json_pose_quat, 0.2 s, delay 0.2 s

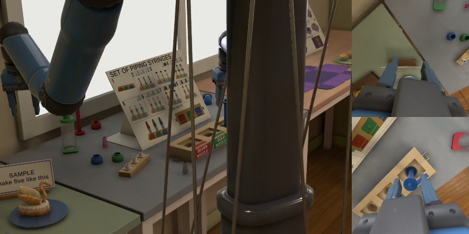R 656 -437 978, 16 -3 -99, -18 -98 0, 43. L 659 246 1078, 16 -7 -98, -39 -92 0, 52. Base. Camera -852 582 1554, 83 -45 -33, -49 -87 -3
{"right": {"position": [0.656, -0.437, 0.978], "rotation": [0.006, 0.993, -0.089, 0.083], "gripper": 0.043}, "left": {"position": [0.659, 0.246, 1.078], "rotation": [0.018, 0.977, -0.197, 0.085], "gripper": 0.052}, "base": [0.000, 0.000, 0.000]}

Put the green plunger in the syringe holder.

{"right": {"position": [0.657, -0.437, 0.992], "gripper": 0.052}, "left": {"position": [0.659, 0.245, 1.078]}}
